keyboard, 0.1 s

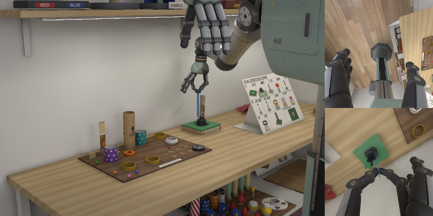R 183 416 1976, -7 100 0, -97 -7 -24, 0, tips 0 -8 144, 23 79 145, 0 6 146, -23 78 145. L 82 82 875, 0 100 0, -39 0 92, 126, tips 0 76 145, 23 -74 147, 0 -74 147, -23 -74 147. Base. Camera 634, 0 25 97, 100 0 0

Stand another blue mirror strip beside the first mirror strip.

R> d4 f2
